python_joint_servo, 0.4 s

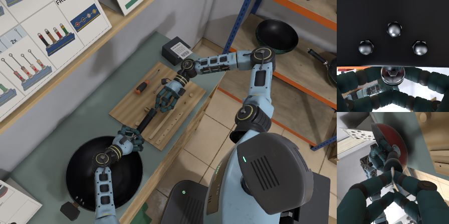R joints 35 94 -61 108 -10 54 -84, 414 -260 164, 25 92 -31, -49 -16 -86, 0, tips 19 -2 130, 19 2 131, -19 6 130, -19 -4 130. L joints 73 17 -96 70 -27 47 -2, 465 -136 114, -24 -90 -37, 97 -26 0, 19, tips 19 18 108, 19 -18 107, -19 -4 107, -19 4 106. Torso joints 726. Base. Camera 275 225 1090, 9 -46 -88, -93 -36 9
right.servo_j([0.617, 1.635, -1.070, 1.886, -0.172, 0.943, -1.462])
right.gripper.move(0.000)
right.move_thumb(0.019, -0.002, 0.130)
right.move_index(0.019, 0.002, 0.131)
right.move_middle(-0.019, 0.006, 0.130)
right.move_ring(-0.019, -0.004, 0.130)
left.servo_j([1.282, 0.288, -1.681, 1.215, -0.470, 0.823, -0.027])
left.gripper.move(0.019)
left.move_thumb(0.019, 0.018, 0.108)
left.move_index(0.019, -0.018, 0.107)
left.move_middle(-0.019, -0.004, 0.107)
left.move_ring(-0.019, 0.004, 0.106)
torso.move(0.726)
base.move(0.000, 0.000, 0.000)

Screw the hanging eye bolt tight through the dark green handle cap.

right.servo_j([0.594, 1.598, -0.990, 1.846, -0.206, 0.961, -0.345])
right.move_thumb(0.019, 0.016, 0.118)
right.move_index(0.019, -0.027, 0.110)
right.move_middle(-0.019, -0.021, 0.112)
right.move_ring(-0.019, 0.023, 0.111)
left.servo_j([1.284, 0.289, -1.683, 1.216, -0.471, 0.824, -0.024])
left.gripper.move(0.004)
left.move_thumb(0.019, 0.001, 0.095)
left.move_index(0.019, 0.007, 0.081)
left.move_middle(-0.019, 0.016, 0.083)
left.move_ring(-0.019, -0.016, 0.083)
